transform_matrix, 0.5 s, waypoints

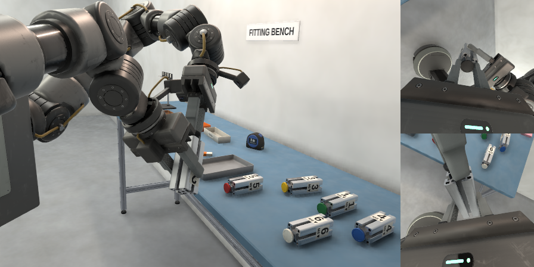R 468 202 193, 33 52 -79, 95 -17 28, 40. L 459 251 253, 11 -63 -77, 3 -77 63, 29. Camera 692 -336 419, -34 91 -26, 94 35 2
right matrix: -0.006 0.945 0.326 0.468 0.837 -0.174 0.519 0.202 0.547 0.276 -0.790 0.193; gripper: 0.040
left matrix: 0.994 0.026 0.108 0.459 0.088 -0.774 -0.627 0.251 0.067 0.633 -0.771 0.253; gripper: 0.029

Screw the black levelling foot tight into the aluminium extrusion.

right matrix: -0.010 0.945 0.326 0.467 0.835 -0.172 0.523 0.202 0.550 0.277 -0.788 0.194; gripper: 0.030
left matrix: 0.462 -0.881 0.107 0.459 -0.655 -0.420 -0.628 0.251 0.598 0.220 -0.771 0.253; gripper: 0.026
